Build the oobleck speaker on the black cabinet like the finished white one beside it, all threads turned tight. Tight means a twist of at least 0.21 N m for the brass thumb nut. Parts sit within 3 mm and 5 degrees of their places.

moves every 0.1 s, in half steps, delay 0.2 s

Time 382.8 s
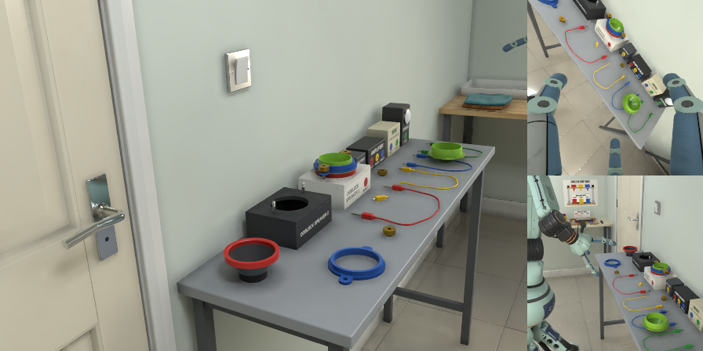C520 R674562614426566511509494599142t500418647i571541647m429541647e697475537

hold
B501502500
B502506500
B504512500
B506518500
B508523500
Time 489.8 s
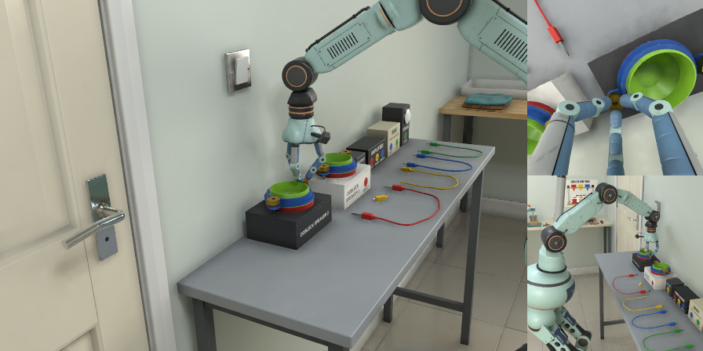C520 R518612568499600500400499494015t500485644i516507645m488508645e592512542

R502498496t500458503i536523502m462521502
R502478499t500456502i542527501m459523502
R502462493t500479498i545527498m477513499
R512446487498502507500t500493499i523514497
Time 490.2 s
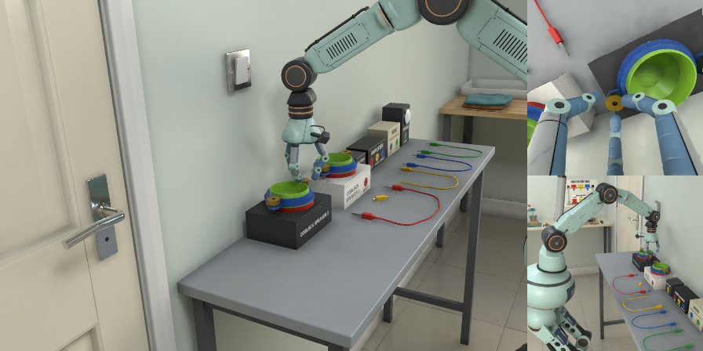C520 R519611568500600500400500495065t500452648i527515646m463522648e593510542

R530432483495502515500i503501499m498501499
R555436472489500525500i493496502
R573444459486500533500i492495502
R577448455484500534500
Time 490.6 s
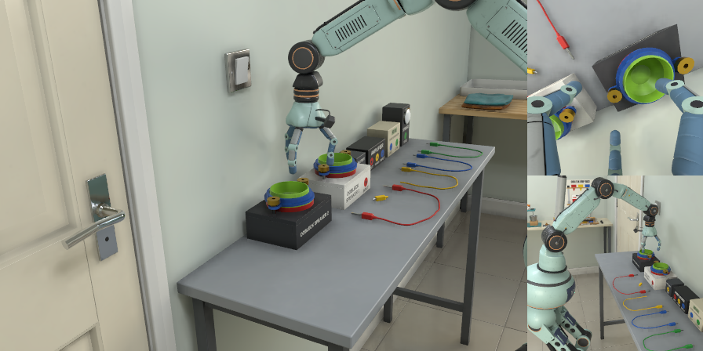C520 R523599564491600497400491496110t500440647i558534645m448530647e606497539

R573452459486500533500
R558464469488500526500
R540476479491500518500
R519488489495500510500
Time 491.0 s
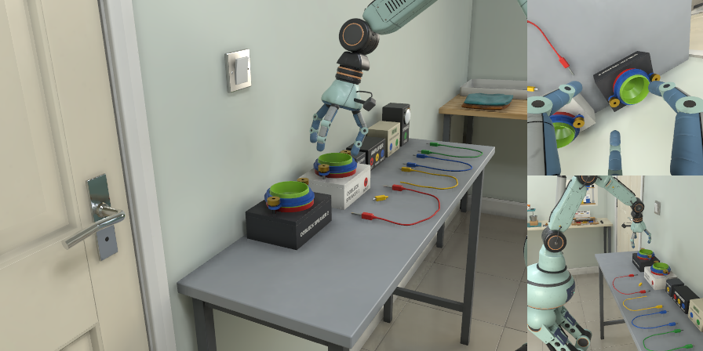C520 R538587555466593487406466498105t500440647i552530647m448530646e629482533

hold
hold
hold
hold
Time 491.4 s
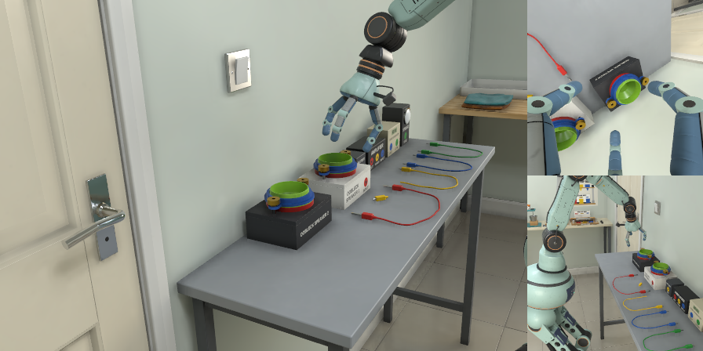C520 R542585552460591485408460499105t500440647i552530647m448530646e633481532

hold
hold
hold
hold
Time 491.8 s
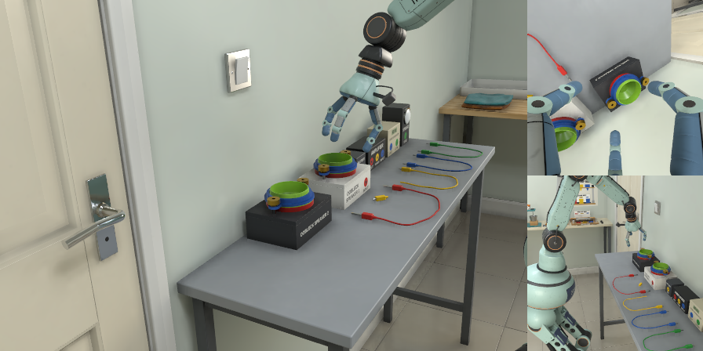C520 R542585553461591485408460499105t500440647i552530647m448530646e632481532

hold
hold
hold
hold
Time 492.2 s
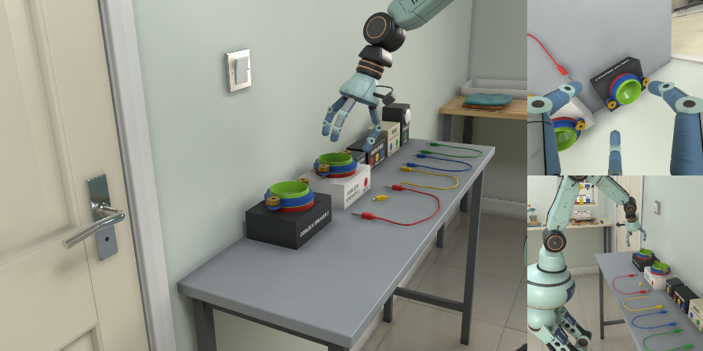C520 R542585553461591485408460499105t500440647i552530647m448530646e632481532

done
